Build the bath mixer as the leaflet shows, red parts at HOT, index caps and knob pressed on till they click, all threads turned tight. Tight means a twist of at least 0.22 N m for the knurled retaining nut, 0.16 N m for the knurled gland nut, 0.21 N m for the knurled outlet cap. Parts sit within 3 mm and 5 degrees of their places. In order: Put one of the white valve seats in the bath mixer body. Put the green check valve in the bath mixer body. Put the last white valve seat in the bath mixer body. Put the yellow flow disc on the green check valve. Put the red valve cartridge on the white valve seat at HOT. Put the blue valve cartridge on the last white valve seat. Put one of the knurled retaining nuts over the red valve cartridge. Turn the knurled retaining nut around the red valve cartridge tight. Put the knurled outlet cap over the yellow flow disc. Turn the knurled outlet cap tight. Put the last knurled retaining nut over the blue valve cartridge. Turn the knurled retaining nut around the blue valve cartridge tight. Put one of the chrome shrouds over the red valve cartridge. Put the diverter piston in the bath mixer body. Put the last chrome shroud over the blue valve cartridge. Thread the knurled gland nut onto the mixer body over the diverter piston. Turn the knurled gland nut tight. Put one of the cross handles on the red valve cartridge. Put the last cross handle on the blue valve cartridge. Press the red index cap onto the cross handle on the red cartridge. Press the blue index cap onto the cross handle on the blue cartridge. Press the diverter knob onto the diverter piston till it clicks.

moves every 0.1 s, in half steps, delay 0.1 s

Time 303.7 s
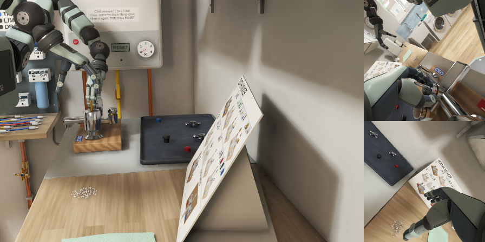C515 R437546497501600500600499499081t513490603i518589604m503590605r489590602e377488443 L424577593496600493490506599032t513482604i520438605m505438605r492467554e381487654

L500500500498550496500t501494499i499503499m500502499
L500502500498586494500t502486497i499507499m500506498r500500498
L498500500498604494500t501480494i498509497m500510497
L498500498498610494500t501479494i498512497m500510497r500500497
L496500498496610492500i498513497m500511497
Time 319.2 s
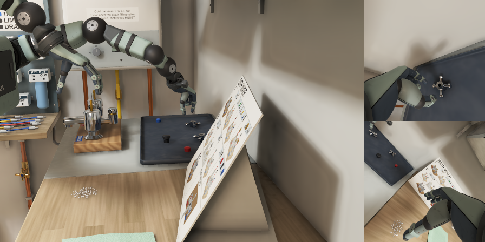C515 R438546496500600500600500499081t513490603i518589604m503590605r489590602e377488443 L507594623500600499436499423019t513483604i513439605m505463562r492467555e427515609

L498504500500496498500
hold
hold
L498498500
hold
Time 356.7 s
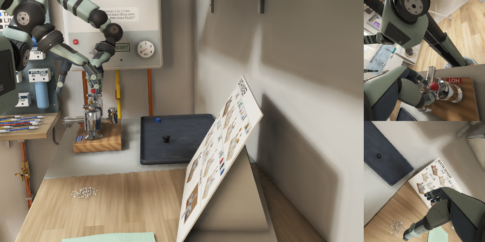C515 R438546496501600500600499499081t513490603i518589604m503590605r489590602e378488443 L425563616501600500555499583015t513480604i513441605m505464559r492465551e380475641

L588532546498460500500m500500502r500501504
L592550548498460500500
L590554548500460500500t500500501
L588554546500460498500m500499501
L588554544500460498500m500499501
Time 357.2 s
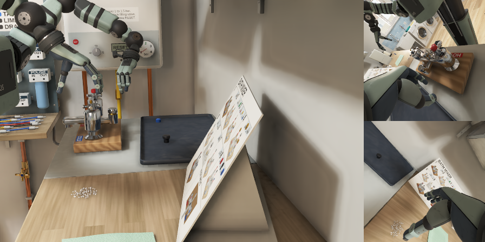C515 R438546497500600500600500499081t513490603i518589604m503590605r489590602e378488443 L447572627499600500525501597016t513481604i513440605m505464561r492466555e392489649

L588556542500460498500
L590558544500460498500
L582554540500464498500
L570550534500468498500
L552544524500476498500
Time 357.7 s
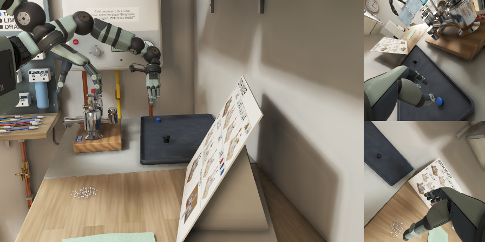C515 R438546497501600500600499499081t513490603i518589604m503590605r489590602e377488443 L473589641499600499485501599017t513481605i513440605m505463562r492466555e406510652

L532538512500486498500
L514524504502492498500
L504510500
hold
hold
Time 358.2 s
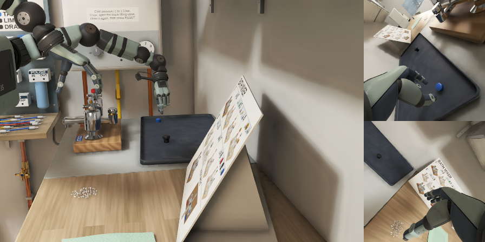C515 R438546497501600500600499499081t513490603i518589604m503590605r489590602e377488443 L479597644499600500475500597017t513481605i513440605m505463562r492466555e411521650

hold
hold
hold
L496496498
hold
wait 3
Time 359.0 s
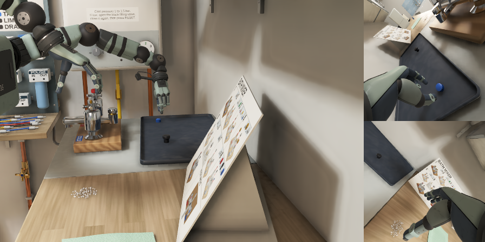C515 R438546497501600500600499499081t513490603i518589604m503590605r489590602e377488443 L479596644500600500475500597017t513481605i513440605m505463562r492466555e411521650

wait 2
L490514492
L482532488
L484536490
L492532494t500497500i500501500
L496520496t500494500i500504500
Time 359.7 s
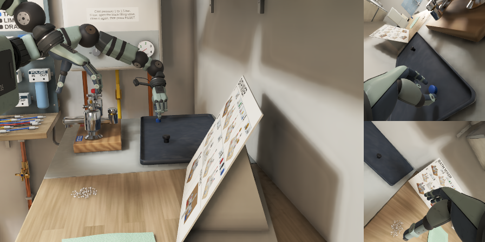C515 R438546497501600500600499499081t513490603i518589604m503590605r489590602e377488443 L477603642500600500475500597017t513481605i513440605m505463562r492466555e410522651

L498508498
Lt500495500i500504500
Lt500495500i500504500
Lt500495500i500504500
Lt500498499i500501499
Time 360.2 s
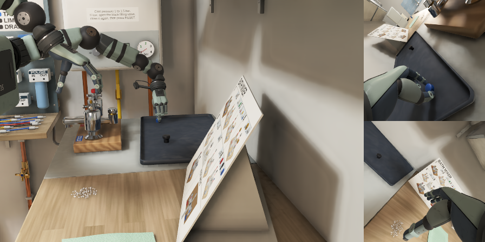C515 R438546497501600500600499499081t513490603i518589604m503590605r489590602e377488443 L477605642500600500475500597008t513474605i513444606m505463562r492466555e411524651

Lt500494498i500506498m500500499r500500499
Lt500491497i501509498m500500497r500500497
Li501508498
Li501508498m500500497
Lm500500497r500500498
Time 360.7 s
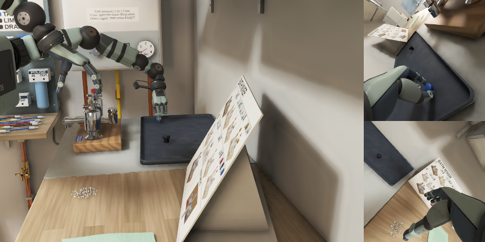C515 R438546497501600500600499499081t513490603i518589604m503590605r489590602e377488443 L477605642500600500475500597006t513473604i513446605m505463560r492466553e411524651

Lr500500498
L496494498m500500497r500500498
L492478492498502500500
L486458484500506500500m500500498r500500498
L470444462500514500500m500500498
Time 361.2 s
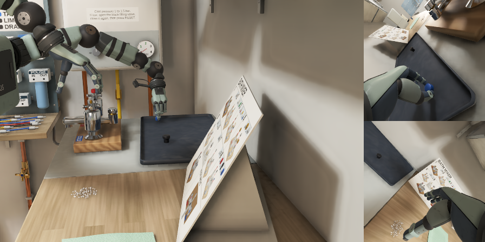C515 R438546497500600500600500499081t513490603i518589604m503590605r489590602e377488443 L476602641500600499476501597006t513473604i513446605m506463556r492466550e410522651

L454438438500522500500e476434500
L444438420500528500500m500499498r500499498
L438442410500532500500
L434448406500534500500
L434450408500534500500
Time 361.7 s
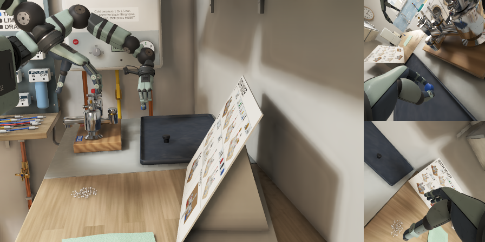C515 R438546497501600500600499499081t513490603i518589604m503590605r489590602e377488443 L463586621501600499500501600006t513473604i513446605m506462553r492465548e404504650

L434450408500532500500t501492498r500499499
L434450406500532502500
L434448406500534502500e488462474
L434448406500534500500
L434450406500534500500
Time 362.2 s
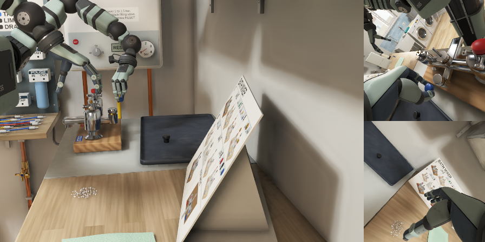C515 R438546497500600500600500499081t513490603i518589604m503590605r489590602e377488443 L445572596501600500532500595006t513473604i513446605m506462553r492464547e398490644

L436452408500532502500
L438460414498530502500
L446472424498528500500
L460492446500520500500
L476510468500512500500
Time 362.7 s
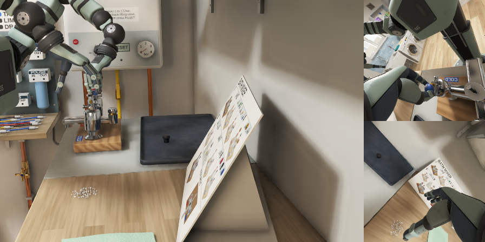C515 R438546496501600500600499499081t513490603i518589604m503590605r489590602e377488443 L430562573501600500557500582006t513473604i513446605m506462553r492464547e397482634

L488512488
L496504498
L498498502498500500500
hold
hold
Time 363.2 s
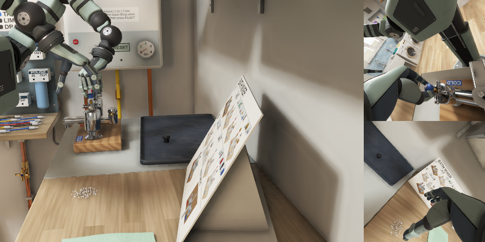C515 R438546497500600500600500499081t513490603i518589604m503590605r489590602e377488443 L428564570500600499560500580006t513473604i513446605m506462553r492464547e399481632

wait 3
L498500502
L498500504
hold
L498500502
hold
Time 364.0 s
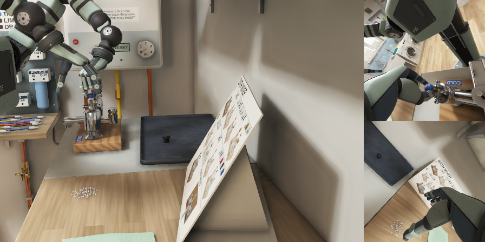C515 R438546496501600500600499499081t513490603i518589604m503590605r489590602e377488443 L428564570500600499560500580006t513473604i513446605m506462553r492464547e399482632

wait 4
L498500500
L500500496
L500502496
L498506498
L498508502
L498510502
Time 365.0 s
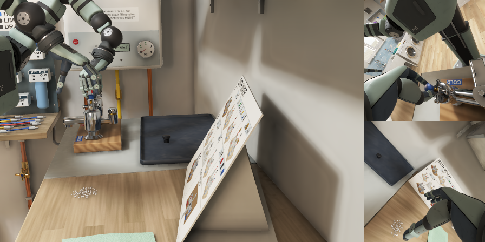C515 R438546496501600500600499499081t513490603i518589604m503590605r489590602e377488443 L428565570500600499560500580006t513473604i513446605m506462553r492464547e400482631

L498510502
L498508500
L496510500
L498500502
hold
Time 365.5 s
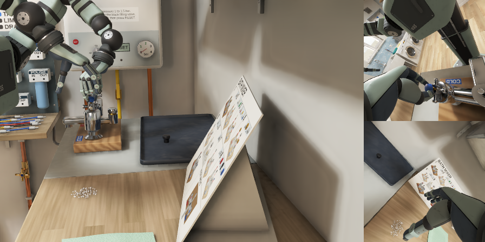C515 R438546496501600500600499499081t513490603i518589604m503590605r489590602e377488443 L428567570501600499560500580006t512473604i513446605m506462553r492464547e401483631

hold
L496498500
hold
hold
hold
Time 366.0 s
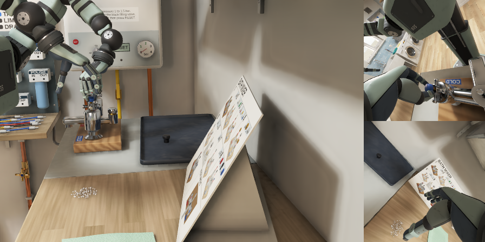C515 R438546496501600500600499499081t513490603i518589604m503590605r489590602e377488443 L428567570500600499560500580006t513473605i513446605m506462553r492464547e400482631

L496498502498500496500
L494496504492500490500
L494496506488500486500
L494496506488500484500
L494498504492500488500
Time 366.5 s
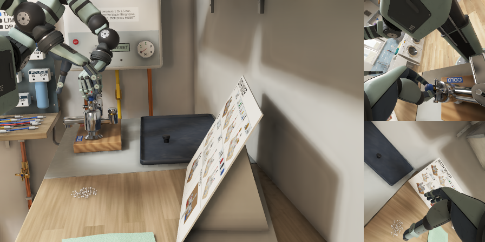C515 R438546496501600500600499499081t513490603i518589604m503590605r489590602e377488443 L428566570508599493560500580006t513473605i513446605m506462553r492464547e398482634

L498504502496500494500
L500510500
L498512500
L498508500
hold
